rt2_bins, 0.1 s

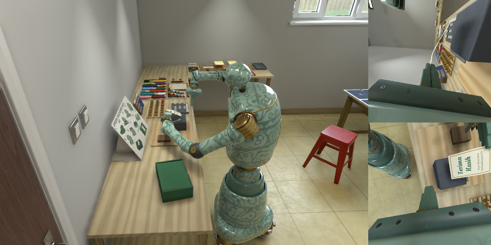R 416 -309 181, 8 35 -93, 97 17 15, 0. L 582 -191 160, 18 -98 -1, 16 4 -99, 0. Base. Camera 272 1344 990, 11 -86 -50, -99 -12 0

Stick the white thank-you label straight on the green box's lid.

0 128 128 128 128 128 128 255 128 128 128 128 128 128 255 128 128 128
